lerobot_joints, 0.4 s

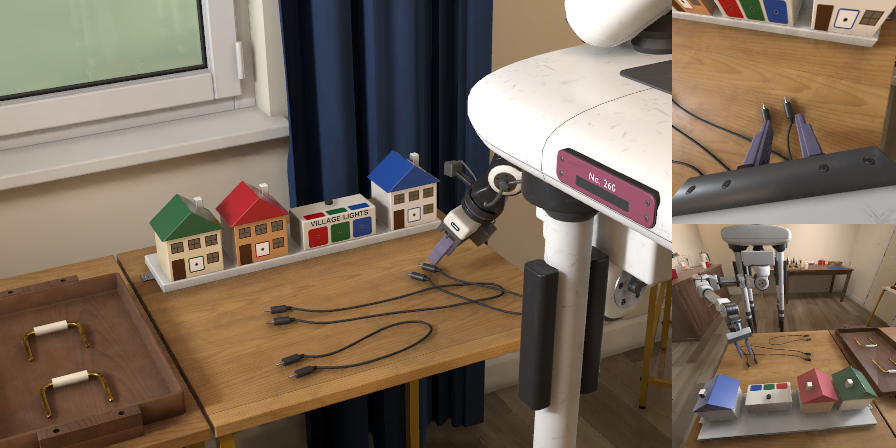R joints 80 95 -97 122 -102 48 21, 740 -76 49, 51 26 -82, 44 -90 -1, 32. Torso joints 521. Base. Camera -672 776 878, 82 -38 -42, -44 -90 -4
{"j1.pos": 79.7, "j2.pos": 94.5, "j3.pos": -97.2, "j4.pos": 122.2, "j5.pos": -101.6, "j6.pos": 47.9, "j7.pos": 21.1, "grip.pos": 29, "t1.pos": 520.9, "forward.pos": 0.0, "left.pos": 0.0, "turn_left.pos": 0.0}

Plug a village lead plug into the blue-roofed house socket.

{"j1.pos": 79.0, "j2.pos": 94.2, "j3.pos": -97.5, "j4.pos": 121.1, "j5.pos": -101.4, "j6.pos": 47.7, "j7.pos": 20.1, "grip.pos": 29, "t1.pos": 520.8, "forward.pos": 0.0, "left.pos": -0.1, "turn_left.pos": 0.0}
